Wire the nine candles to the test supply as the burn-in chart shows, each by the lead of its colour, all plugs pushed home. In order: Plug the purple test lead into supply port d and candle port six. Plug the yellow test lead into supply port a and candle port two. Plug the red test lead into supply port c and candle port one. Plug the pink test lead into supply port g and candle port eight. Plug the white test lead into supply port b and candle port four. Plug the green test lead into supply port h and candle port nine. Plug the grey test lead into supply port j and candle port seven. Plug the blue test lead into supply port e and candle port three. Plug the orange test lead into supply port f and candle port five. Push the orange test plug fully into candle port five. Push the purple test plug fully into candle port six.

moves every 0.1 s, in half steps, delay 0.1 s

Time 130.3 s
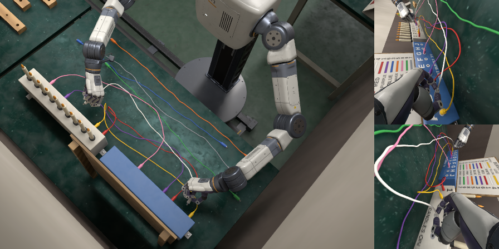C569 R425854405446573458561500421001t516535606i519558608m507545562r490543556l478541551e455826522 L530854307463571440582495444002t518466607i518444609m506454562r489457556l478458550e626820375

R486508483490474510500 L489506486493524504500
R493504493493482507500t504514492i502487492 L493504493494516503500
Rt503509495i501491495 L497502497
Rt503507496i500493496
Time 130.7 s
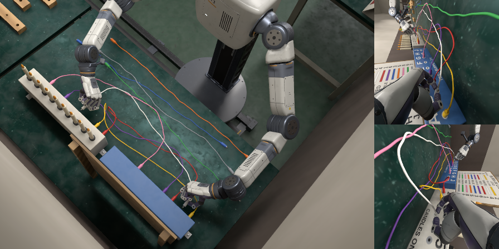C569 R423855401449567446573500432001t517536606i521557608m507545562r490543556l478541551e455826518 L528855304453567443574494432002t518466607i518444609m506454562r489457556l478458550e619821374

hold
L500500500
hold
hold
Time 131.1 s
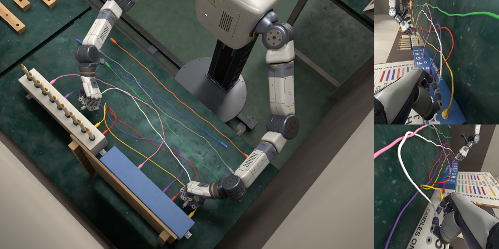C569 R423855401449567445573500432002t518535606i519557608m507545562r490543556l478541551e455826518 L528855304453567443574494433002t518466607i518444609m506454562r489457556l478458550e619821374

R493510496503492497500 L496508496504506496500
R489516491504486496500 L490514493507508493500
R489514488 L489514491506506495500
R495508491501496499500 L492510494
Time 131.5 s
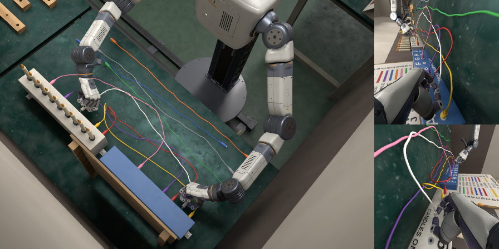C569 R422857400454569444577500436002t518535606i519557608m507545562r490543556l478541551e455825516 L526857303453570447571494430002t518466607i518444609m506454562r489457556l478458550e616820373

R497502494 L496502496
R499500496 L497500497
R496500496 L496500496
R494502497 L496502496
